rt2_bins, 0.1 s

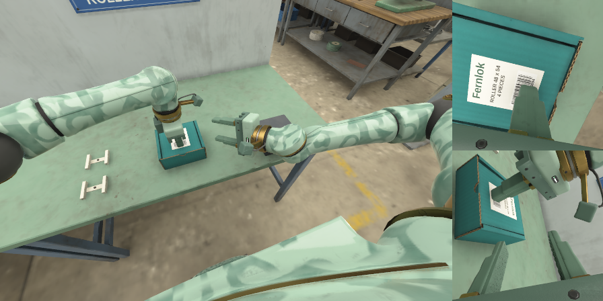R 479 -120 138, 73 63 -27, 34 0 94, 50. L 523 1 75, 1 0 -100, -100 -1 -1, 0. Base. Head -20 54. Camera 151 -25 503, 55 -20 -81, -34 -94 0

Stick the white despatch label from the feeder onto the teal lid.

0 128 128 128 128 128 128 138 128 131 137 126 128 127 162 128 128 128 128 128
